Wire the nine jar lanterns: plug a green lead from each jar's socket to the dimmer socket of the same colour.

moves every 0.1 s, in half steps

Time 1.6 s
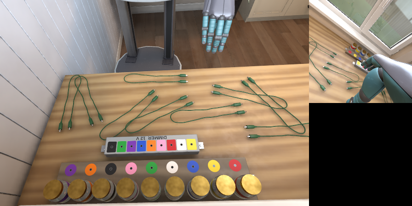C556 R543581363500600500487500401093t515490622i521603619m504605623r487605619l472601598e532536412

R498500499
Rm500499500
Ri498500500m500485501r500493502l500498501
Ri496500500m500461494r500464501l501481507
Ri495500500m501442477r501442485l504457503
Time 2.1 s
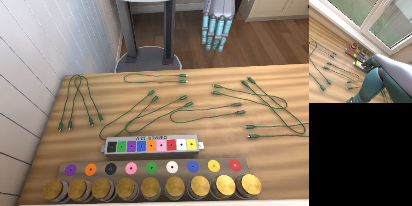C556 R543581363499600500487500401087t515490622i519603619m504579622r487585623l472591603e532536412

Rm502448465r503438464l509439482
Rm502469470r504460461l509450468
Ri499500500m501488483r503482471l507473470
Rm501496493l503492483
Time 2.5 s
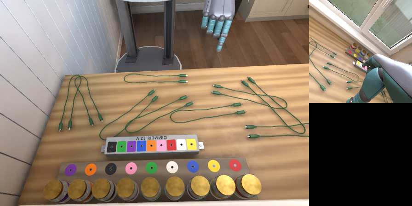C556 R543581363499600500487500401065t515490622i516603619m506537589r491532582l481534575e532536412

Rr500498494
R478508495498504499500t500504500i500497501l501499497
R449522489500508497500t500508500i500494502r500500498
R423536483498516496500t500510500i499491503
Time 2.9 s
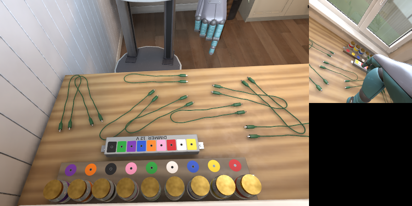C556 R537584361501600499483499402057t515495622i516599620m506536587r491531579l481532571e528538412

R409546478495522493500t500511500i499490503
R401550478495526493500t500510496i499489497
R399548478495526493500t500512489i500489491
R400548479495526493500t500510487i501489485
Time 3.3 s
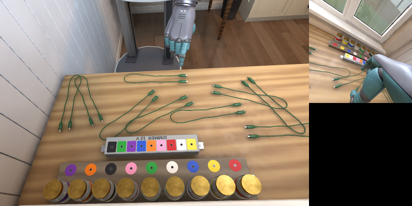C556 R517594357505600495465497406036t515510616i515585616m506536587r491531578l481532571e514547410

R401548478495526493500t501509488i502490486
R401550478495528493500t501508492i502490491
R400548479495528493500t501509495i501490497
R399548478495528493500t501510497
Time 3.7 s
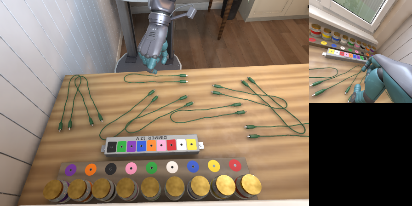C556 R496604353510599490447497415019t517520605i517573605m506536587r491531578l481532571e500557408

R399550478495526493500t501506498i501495500
R400550476495526493500i501496500
R401550478495526493500t500502500
R403550479494526495500t500502500
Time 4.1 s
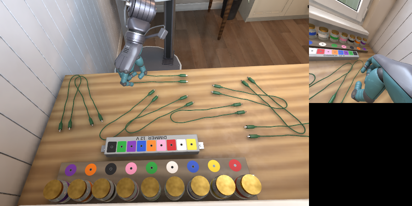C556 R476615348513598485432497427011t517526604i518568606m506536587r491531578l481532571e485566404

R402550480494528495500t500499500i500499499
R400552479495528493500t500504498i500494497m500500498r500499498l501500498
R403552479495526493500t500501500i499500500m500501500r500500499l501500500
R404552477495526493500t500502499i500498499m499500500l501500500
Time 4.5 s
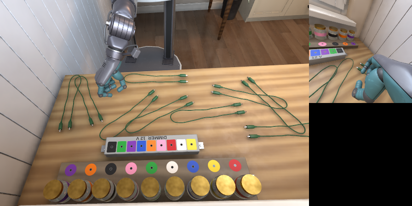C556 R456626344514597478419499441008t517528603i518565604m507536586r491531577l482532570e471575399

R409552478497524495500t500500501i499503501m500500501r500500501
R422548481495520496500m500500501
R441542487497514497500
R462526492498508499500
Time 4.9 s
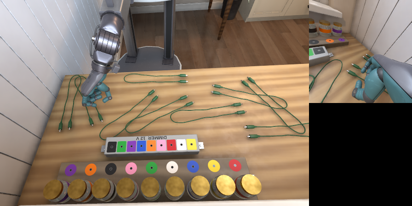C556 R441635340515596474412501452009t517528604i518567605m506536587r491531579l482532570e460584394

R483512496
R496502499
hold
R500500500
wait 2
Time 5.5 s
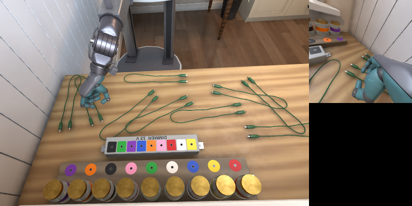C556 R440636340514596474412500452009t517528604i518568605m506536587r491531579l482532570e458586394

R499504492t500501499i500499500r500500499
R501512480t501505498i501495498m500499498r500500497l501500499
R502522473t500502500i500499500m499500500r500500499l500501500
R503530471500498500500t501505498i501495498m500499498r500500497l501500498
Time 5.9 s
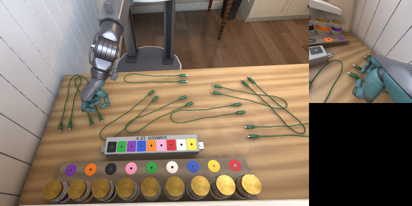C556 R440639336514596474412500452004t518531603i518565604m506536586r491531577l482532570e458588390

R502532478t500498501i500501501m500501501r500500501l500500501
R500530487
R499524494
R500518497m500500501
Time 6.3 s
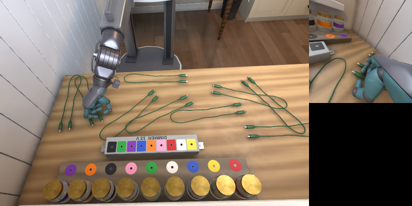C556 R441645334514596474412500452007t518530604i518565605m506537587r491531578l482532570e459593387

R500512497
R498506499
hold
Ri499501501
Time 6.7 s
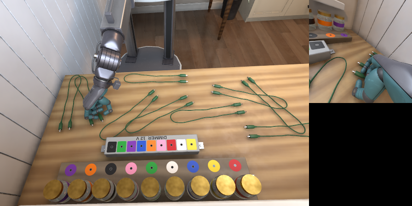C556 R441646333514596474413500452007t518529604i518565604m506536587r491531578l482532570e459594387

hold
Rt500504500i500497500
Rt500505500i501496500
hold
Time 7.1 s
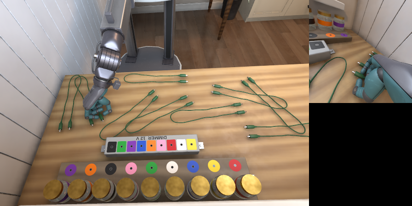C556 R440646333514596474413500452002t518533604i519562604m506536587r491531578l482532570e459594387

Rt500503500i501496499
Ri500496499
Rt499502500i500496499
Rt500498500i500499500
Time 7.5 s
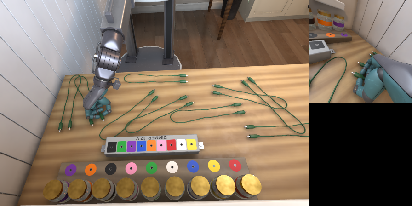C556 R441646333514596474412500452000t518534604i519559604m506536587r491531578l482532570e459594387

Rt500505497i501495497m500499497r500500497l501500499
Rt501511494i502489493m500498496r500499496l502499496
Rt501515492i503487491m500498496r500499496
Rt501511494i502490494m500498496r500499496l502499496
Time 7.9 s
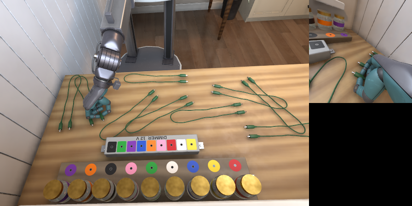C556 R441646333514596474412500452000t518536603i519557602m506534583r492530575l483531567e459594387

Rt500508496i501493497m500498496r500499496l502500496
Rt500507497i501494498m500498496r500499496l501500496
Rm500499496r500499496l501499496
Rt501508495i502492495m500499496r500499496l500499496
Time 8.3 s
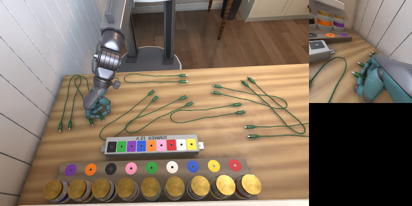C556 R441646333514596474412500452000t518536604i519558604m507533578r492529571l484530562e459594387

Rt501509494i502490494m500499496r500499496
Rt501511493i502488493m500499496r500499496
Rt501513492i502487492m500499496r500499496l501501498
Rt501514491i503486491r500500496
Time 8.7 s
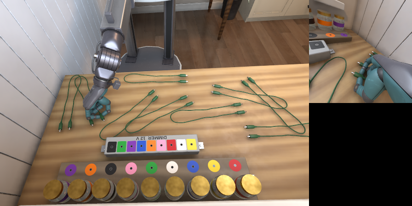C556 R440646333514596474412500452000t518536604i521558603m507531574r492528567l484530558e459594387

Rt501515490m500500497
Rr500500497l500501499
Rm500501498r500500497
R498488499500498503500
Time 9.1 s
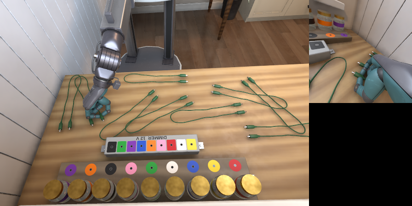C556 R440646333514596474413500452000t518537604i519557603m507532571r492528565l483531556e459594387

R494468498502494507500
R493462496504486514500t501513491i502488493m500501499
R493472496506478518500t501508494i502493496m500500499
R495482496506474524500t501506495i501494497
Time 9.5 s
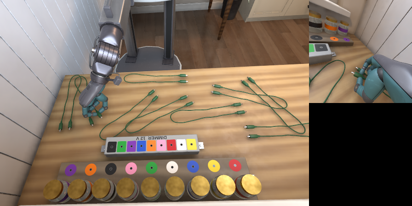C556 R439639333506598479419493441000t518537604i521558604m507532570r492528564l483531556e459589387

R494486498508472525500
R494486498508472525500t500507495i500493496
R493486496508472525500t500506496
R495486496508472525500
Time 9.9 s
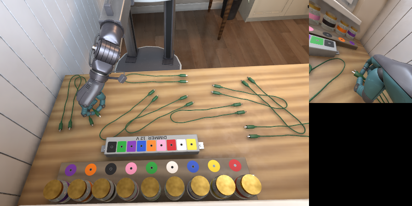C556 R437636333492599485435483426000t518537604i519559604m507532570r492528564l483531556e459588388

R495486496507472526500
R495486496507472526500t500508495i501491495
R493488496508472525500t500507495i501492495
R493488496508472525500t500506496i501493496
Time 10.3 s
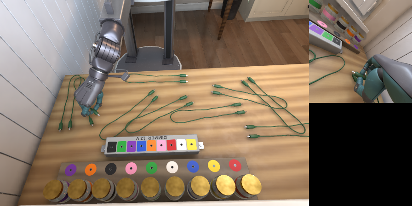C556 R436634332476596487456478413000t518537604i519558604m507532570r492528564l483531556e460587389

R493486496508472525500
R493486496508472525500t500508495i502491495
R493488496508472525500t500506496i501493496
R493488496508472525500t500508495i502491495
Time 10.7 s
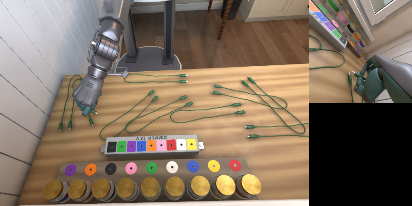C556 R434631332461591487479477405000t518537604i519558604m507532570r492528564l483531556e459586390

R493488496508472525500t500509494i502490494
R493486496508470525500t500508495i502491495
R493488496508472525500t501509494i502490494
R493488496508472525500t501511493i502488493
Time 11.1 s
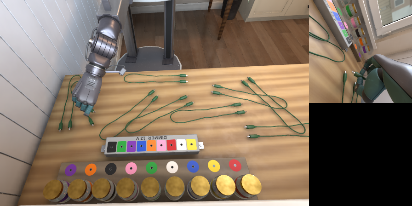C556 R432628331448584483503482402000t518537604i520558604m507532570r492528564l483531556e457585391

R494488495508472525500t500509494i501490494
R493488496508472525500t500508495i500491495
R493488496508472525500t500506496i500493496
R493488496508472525500t501508495i502492495
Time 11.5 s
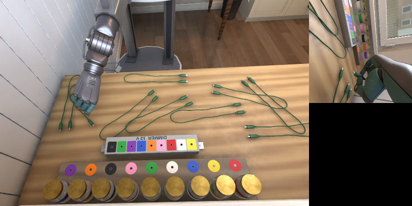C556 R431624330438574476526490404000t518537604i519558604m507532569r492528564l483531556e456584392

R493490496506472524500t500506496i501493496
R493490496506476521500t500508495i502491495
R493490496506480518500t500507495i501492495
R494492498504488511500t500506496i502493496
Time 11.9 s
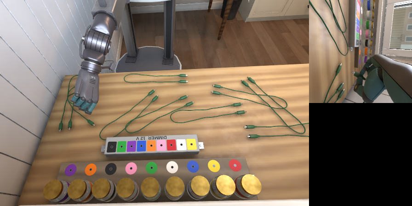C556 R429622329432566468542499409000t518537604i519558604m507532569r492528564l483531556e453583393

Ri501493496
R498500499
hold
hold
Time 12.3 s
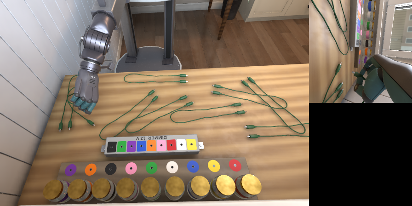C556 R429622329432566468543500410000t518537604i519558604m507532569r492528564l483531556e453583393

hold
B501501500
B506507500
B516518500
B526529500
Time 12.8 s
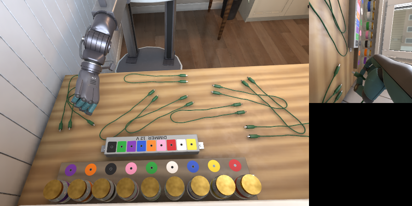C556 R431621326432566468543499410000t518537604i519558604m507532569r492528564l483531556e456583390

B534538500
B538543500
B539543500
B536539500
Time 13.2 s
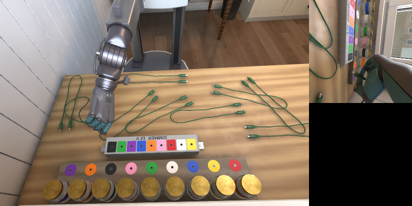C556 R447622308432566468543500410000t518537604i519558604m507532569r492528564l483531556e470583373

B530533500
B521523500
B510512500
hold
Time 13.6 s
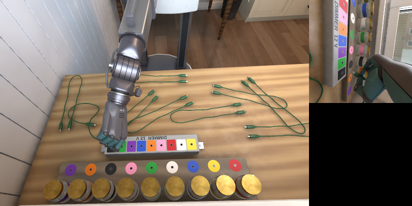C556 R456622297432566468543500409000t518537604i519558604m507532569r492528564l483531556e479583362

hold
R499498502500498500500
hold
hold
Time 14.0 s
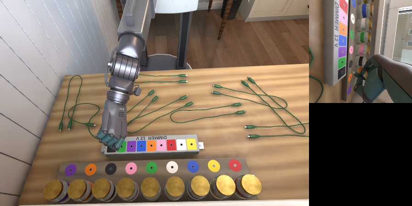C556 R455622298432566467543500410000t518537604i519558604m507532569r492528564l483531556e479583362

hold
R496514499494500513500
R493526499488500524500t500508495i502491495
R496530499485500527500t500509494i502490494
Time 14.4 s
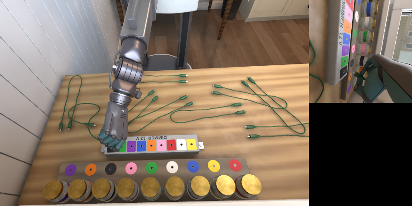C556 R455624298427558465543500410000t518537604i519558604m507532569r492528564l483531556e481588363

R496526499488500524500t500508494
R498524499493500518500i501491494
R498520499497500510500t500508495
R498514499
